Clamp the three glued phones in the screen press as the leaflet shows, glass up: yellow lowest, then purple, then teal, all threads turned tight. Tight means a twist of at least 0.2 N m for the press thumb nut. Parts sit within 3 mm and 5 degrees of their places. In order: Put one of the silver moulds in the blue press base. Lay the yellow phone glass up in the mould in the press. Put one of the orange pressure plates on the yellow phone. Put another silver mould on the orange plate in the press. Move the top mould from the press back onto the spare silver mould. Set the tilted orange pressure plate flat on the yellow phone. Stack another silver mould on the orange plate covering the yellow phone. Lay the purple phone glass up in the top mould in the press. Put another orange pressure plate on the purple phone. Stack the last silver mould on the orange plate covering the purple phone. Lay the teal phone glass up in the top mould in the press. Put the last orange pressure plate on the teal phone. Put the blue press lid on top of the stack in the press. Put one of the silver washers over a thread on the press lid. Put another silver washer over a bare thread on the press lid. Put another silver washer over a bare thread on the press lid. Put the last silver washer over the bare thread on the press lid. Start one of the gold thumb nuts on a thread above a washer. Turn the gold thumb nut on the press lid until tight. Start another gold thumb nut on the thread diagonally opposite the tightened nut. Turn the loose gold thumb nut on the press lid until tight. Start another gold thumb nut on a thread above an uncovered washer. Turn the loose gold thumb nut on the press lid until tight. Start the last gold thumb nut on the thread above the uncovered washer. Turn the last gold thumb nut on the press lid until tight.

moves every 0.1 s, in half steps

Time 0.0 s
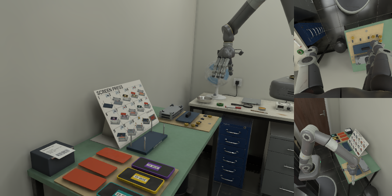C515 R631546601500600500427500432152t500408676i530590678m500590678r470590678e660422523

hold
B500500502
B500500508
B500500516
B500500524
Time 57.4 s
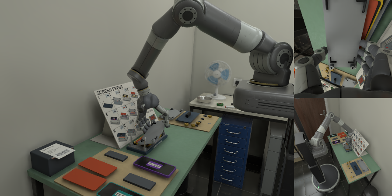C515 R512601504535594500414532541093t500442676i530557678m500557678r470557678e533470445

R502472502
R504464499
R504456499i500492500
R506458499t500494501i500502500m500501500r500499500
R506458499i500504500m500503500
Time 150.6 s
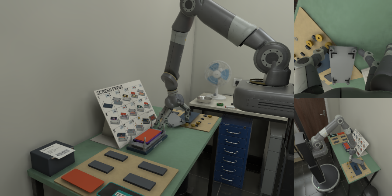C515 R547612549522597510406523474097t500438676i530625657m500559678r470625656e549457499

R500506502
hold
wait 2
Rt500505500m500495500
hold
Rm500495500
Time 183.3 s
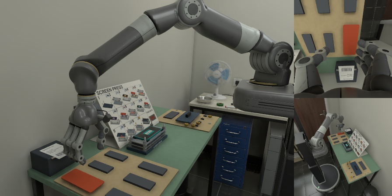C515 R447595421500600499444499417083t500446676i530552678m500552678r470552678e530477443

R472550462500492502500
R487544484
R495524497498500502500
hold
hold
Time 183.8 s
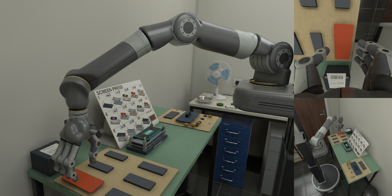C515 R442604415500600499447499415083t500446676i530552678m500552678r470552678e527489440

hold
hold
hold
hold
R502516500t500505500i500495500m500495500r500495500
R502532500
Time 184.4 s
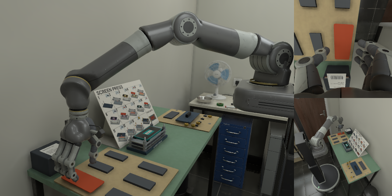C515 R443605415499600499447499415081t500447676i530551678m500551678r470551678e527489440

R500538500t500505500i500495500m500495500r500495500
R500532500t500503500i500499500m500499500r500499500
R502526500t500508500i500496500m500496500r500496500
R500520500t500502500i500499500m500499500r500499500
R500514500i500499500r500499500
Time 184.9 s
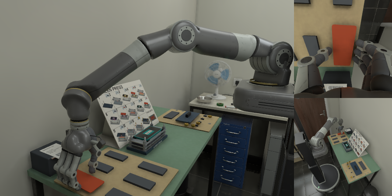C515 R443613415499600499447499415068t500454676i530546678m500546678r470546678e526496439

R500512500t500498500
R500508500
R500506500
hold
Rt500499500
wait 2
Rt500505500i500495500m500495500r500495500
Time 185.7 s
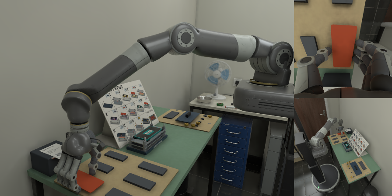C515 R443615415499600499447499415070t500453676i530546678m500546678r470545678e526497439

hold
Ri500495500r500495500
Rt500501500i500495500m500495500r500495500
Ri500499500m500495500r500499500
Rm500499500
Rt500504500i500499500r500499500
Rt500505500
Rm500499500
Rr500498500
R500502500i500498500
R500500500
R500496500
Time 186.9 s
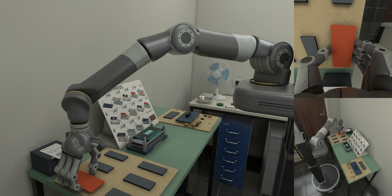C515 R443615415499600499447499415065t500454676i530542678m500542678r470542678e526497439

R500490500
R500484502
R500478502
R500470500
R500460500
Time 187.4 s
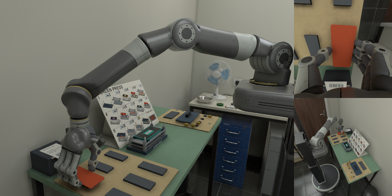C515 R443610415499600499447499415064t500454676i530542678m500542678r470542678e526493439

R505446505
R514434516
R528434536500508500500
R545448560500522498500
R556466579500534498500
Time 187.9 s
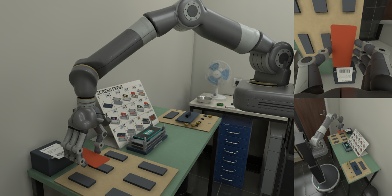C515 R449595423499600499441498420064t500454676i530542678m500542678r470542678e531474444

R561482584500542498500
R565494585500548498500
R565498585500552498500
R563498586500556498500
R563500586502560498500e528460512
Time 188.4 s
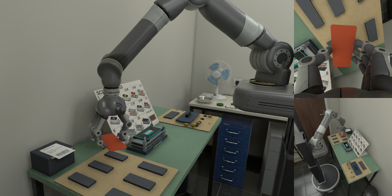C515 R466592447498600499410498456064t500454676i530542678m500542678r470542678e540456453

R563500584502560498500e526464510
R563500582500560500500e525466517
R563500586500558500500
R565500587500556498500
R563500586502554498500
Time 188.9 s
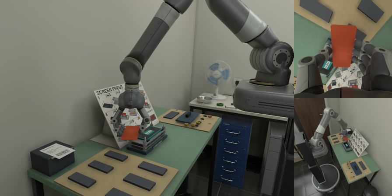C515 R484592471498600500401498513064t500454676i530542678m500542678r470542678e547447459

R563500584502550498500
R563500584500544498500
R561502582500536500500
R550512567500526500500
R532520542500512498500
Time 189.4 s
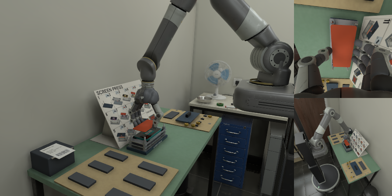C515 R500594493498600500413498550064t500454676i530542678m500542678r470542678e551443468

R517520522502504498500
hold
R502502502
R500500500
hold
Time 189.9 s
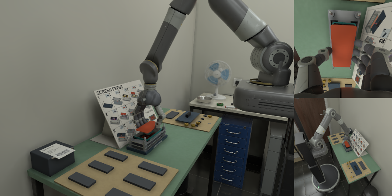C515 R503596496499600501414499551064t500454676i530542678m500542678r470542678e550444470

hold
hold
hold
R498518500498500500500
R498534502
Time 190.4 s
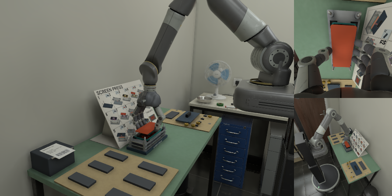C515 R502599496499600500414499551064t500454676i530542678m500542678r470542678e549445470

R498530502
R500516500
R502508500500500500500
R500506500
hold
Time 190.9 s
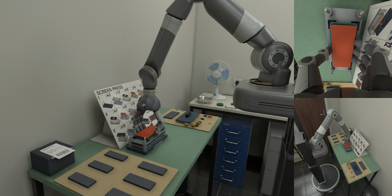C515 R502603496500600500414500551064t500454676i530542678m500542678r470542678e546449472

hold
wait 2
Rt500502500i500499500r500499500
Rt500501500i500500501m500500501r500500501
Rt500498500i500502500m500502500r500502500
Rt500497500i500503500m500503500r500503500
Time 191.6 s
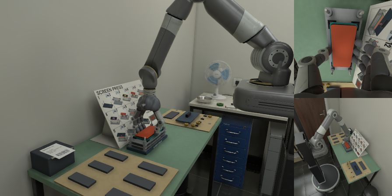C515 R502603496499600500414499551066t500453676i530543679m500543679r470543679e546449472

Rt500495500i500504500m500504500r500504500
Rt500494500i500506500m500506500r500506500
hold
Rt500499500r500503499
hold
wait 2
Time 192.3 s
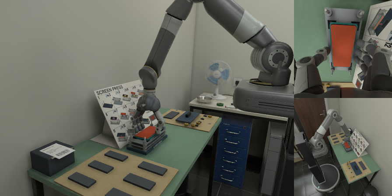C515 R502603496499600500414500551077t500448676i530549679m500549679r470549678e546449472

R500498500
R502486502
R505466503
R514450516
R530444540
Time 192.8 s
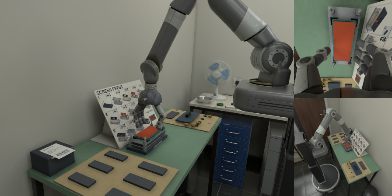C515 R505595499499600500414499551077t500449676i530549679m500549679r470549678e551444471

R545456560
R555478573
R560494578
R560500580
R560500580e521498545
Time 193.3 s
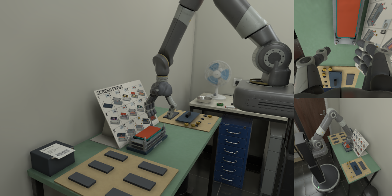C515 R520590519499600500414499551077t500449676i530549679m500549679r470549678e560438483

R562500580e522498543
R562500580
R563500582
R561500582
R560500580
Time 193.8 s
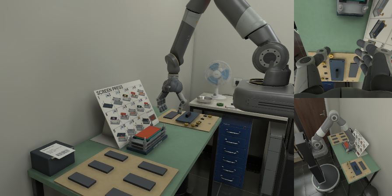C515 R537590542499600500414499551077t500449676i530549679m500549679r470549678e568438497

R562500578
R562500580
R561500582
R562502580500498500500
R562502580
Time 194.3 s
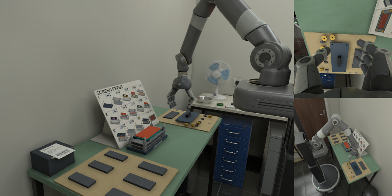C515 R555591564499600499413500550077t500449676i530549679m500549679r470549678e577440511

R560502580
R558502578
R557504574
R549506561
R535510545
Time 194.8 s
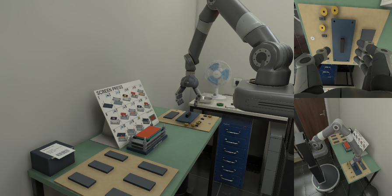C515 R569592583499600499413500550077t500449676i530549679m500549679r470549678e585446523

R520508525
R507504509
hold
hold
hold
hold
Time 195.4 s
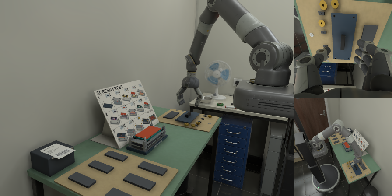C515 R571593587499600500413500550077t500449676i530549679m500549679r470549678e586448525

hold
hold
R500508500t500508500i500492499m500492499r500492500
R500516500t500512500i500488499m500488499r500488500
R500520500t500512500i500488500m500488500r500488500
R500518500t500512500i500488500m500488500r500488500
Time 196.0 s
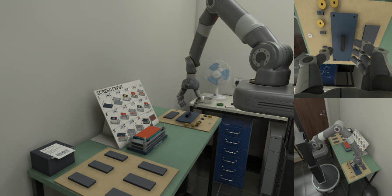C515 R571596586499600500413500550055t500459676i530538678m500538678r470538678e586449526

R500518500t500512500i500488500m500488500r500488500
R500518500t500505500i500498500m500498500r500498500e486512504
R500518498t500508498i500497499m500497499r500497499e486512504
R500518498t500504500i500497500m500497500r500497500e495512507
R502518500t500505500e497512508
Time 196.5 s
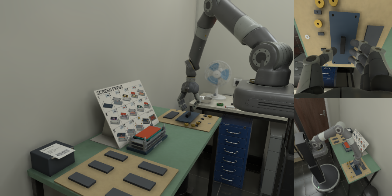C515 R571601586499600500414500550036t500470676i530529678m500529678r470529678e583453528

R500518500i500496501m500496501r500496501e497512508
R498518500t500506499i500497500m500497500r500497500e497512508
R500520498t500514495i500493498m500493498r500493498e497512508
R500518500t500500501i500499500m500499500r500499500e499510508
R500518500t500496501e499512508
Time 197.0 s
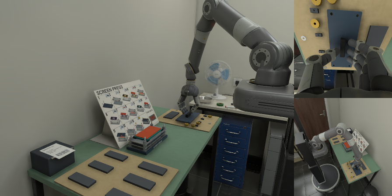C515 R571607587499600500413500550023t500477675i530524677m500524677r470524677e583456531

R500518500500500498500e497512508
R500518500
R500514500
R502512500
R500508500
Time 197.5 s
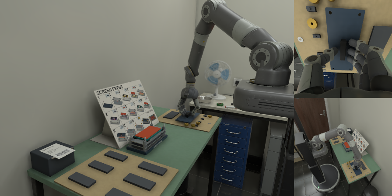C515 R572611586500600499414501550030t500472676i530525678m500525678r470525678e582459533

R500506500
hold
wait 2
Rt500504500i500495500m500495500r500495500
hold
Rt500504500i500495500m500495500r500495500
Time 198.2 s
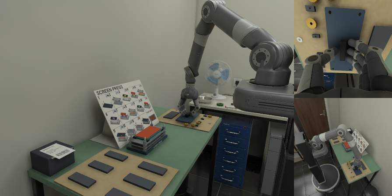C515 R571611586500600500413500550025t500474676i530522678m500522678r470522678e582460533

Rt500504500i500495500m500495500r500495500
Rt500504500i500495500m500495500r500495500
Rt500504500i500495500m500495500r500495500
Rt500504500i500499500m500495500r500495500
Rt500502499i500498499m500498499r500498499
Rt500509496i500494498m500495498r500495498
Rt500516493i500491496m500492496r500492496
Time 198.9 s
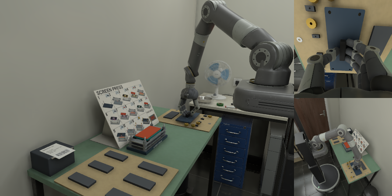C515 R571611587500600500413500550015t500479675i530517678m500517678r470517678e582460533

R500500498t500518492i500490496m500490496r500491496
R500496498r500491497
R500486500t500517493
R500476502
R500464500
R500452500
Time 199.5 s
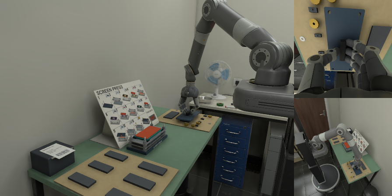C515 R571607586500600500414500550013t500480675i530516678m500516678r470516678e583457531

R495438497
R488428486
R472428464
R455442440500500500500
R442462424
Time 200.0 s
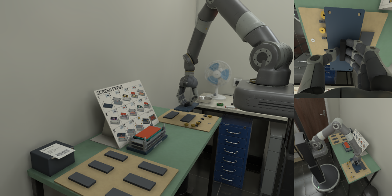C515 R566590579500600500413500550013t500480675i530516678m500516678r470516678e583444519

R435480416
R435492415
R435498415
R435498413
R435496413
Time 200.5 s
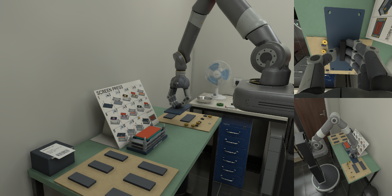C515 R549588557500600500414500550013t500480675i530516678m500516678r470516678e574438504

R435496413
R435496415
R433496415e466498444
R435498413498502500500
R435498413
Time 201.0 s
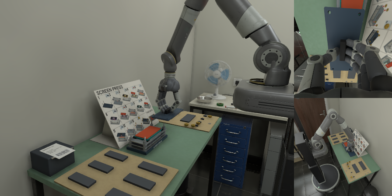C515 R529588531500600500414500551013t500480675i530516678m500516678r470516678e565436490

R435498415
R435496416
R435496415
R437498414r500490496
R439502418
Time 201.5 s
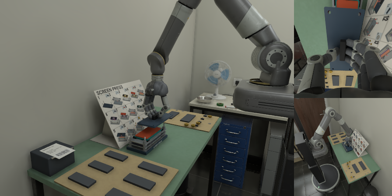C515 R511588507500600500414500551013t500480675i530516678m500516678r470516678e558438475

R450510435
R465520457
R485520478
R495508495
hold
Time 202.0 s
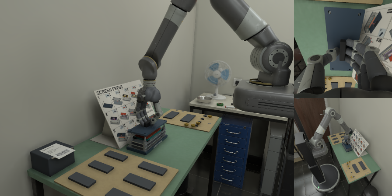C515 R502592496500600500414500551013t500480675i530516678m500516678r470516678e552442470

hold
hold
hold
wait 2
R502498500502500500500
R500500500502500502500
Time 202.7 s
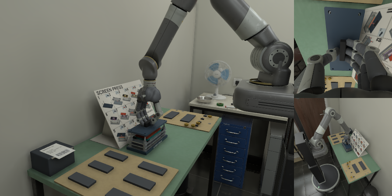C515 R502592496500600500414500551013t500480675i530516678m500516678r470516678e552442470

R500502500
R500506500
R500508500
R500508500
R500506500
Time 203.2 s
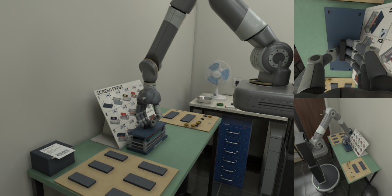C515 R502595496499600500414499551013t500480675i530516678m500516678r470516678e551443470

R500506500
R500508500
R502508500
R502508500
R502508500
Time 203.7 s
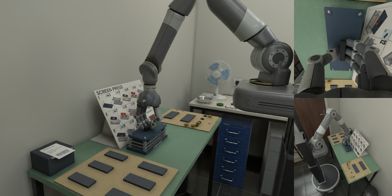C515 R502598496499600500414499551013t500480675i530516678m500516678r470516678e549445471

R500506500
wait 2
R500500502t500514495i500492498m500492498r500492497
Rt500506498i500497499m500497499r500496499
Rt500499500i500501500m500501500r500501500
Rt500498500i500502500m500502500r500502500
Rt500497500i500503500m500503500r500503500
Rt500496500i500504500m500504500r500504500
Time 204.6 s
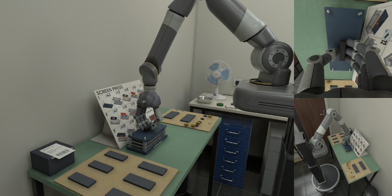C515 R502599496499600500414499551017t500478675i530518678m500518678r470518678e549446471

Rt500494500i500507500m500507500r500507500
Rt500493500
Rt500493501
Rt500494501m500502500r500502500
Rt500495501
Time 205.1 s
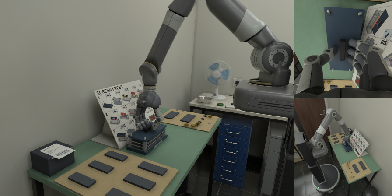C515 R502599496499600500414499551030t500471675i530525678m500525678r470525678e549446471

hold
R502498500
R502480500
R500458500t500502500
R500450498t500504500
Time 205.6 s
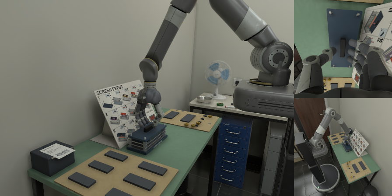C515 R502593496499600500414499551034t500468676i530525678m500525678r470525678e552443470

R500454498
R498470500t500503500
hold
hold
hold
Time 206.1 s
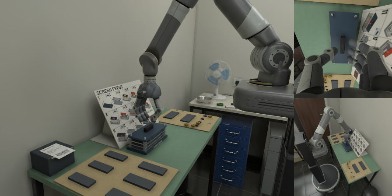C515 R502588496499600500414499551030t500472676i530525678m500525678r470525678e555439469

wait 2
Rt500494502i500511503m500507502r500511503
Rt500475507i500533506m500526506r500533506
Rt500455505i500566498m500542504r500566498
Rt500444498i500584477m500553498r500584477
Ri500563475m500541494r500563475
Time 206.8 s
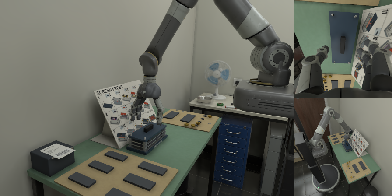C515 R502588496499600500414499551109t500434682i530588679m500566683r470588678e555439469

Rt500477495
Rt500487496i500514490r500514490
Rt500492497
R502500502t500499498m500498500
R516500512502504500500t500510499m500489500
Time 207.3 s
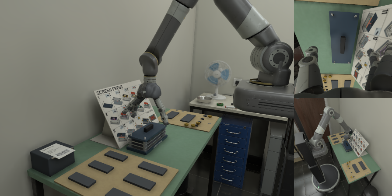C515 R502588496499600500414499551152t500408676i530625657m500589678r470625657e555439469

R536500525502512500500t500511500m500488500
R558500538500522500500t500511499m500489499
R574502552498530500500t500509499m500489499
R583502559500538500500t500508500m500488500
R585502558500544500500t500506500m500487500
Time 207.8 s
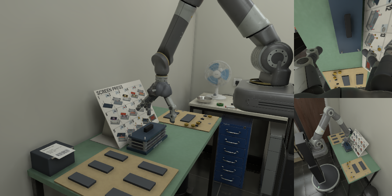C515 R519588508499600501429499570122t500424676i530625657m500569678r470625657e561435474

R587502558500548500500t500506500m500487500
R588502560500552498500t500507499m500488500
R587502558498556498500t500508499m500487500e516496524
R585502558500558500500t500509500m500487498
R585502558500558500500t500509500m500488493
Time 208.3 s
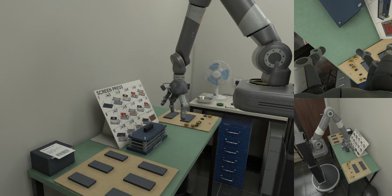C515 R541589522500600500468500595096t500433676i530625657m500552678r470625657e567433482

R588502560500558500500t500510500m500488487
R588502560500558498500t500510500m500488485
R585502558500558498500t500510500m500489489
R583502559500556500500t500510499m500489495
R586502560502554500500t500512492m500491498
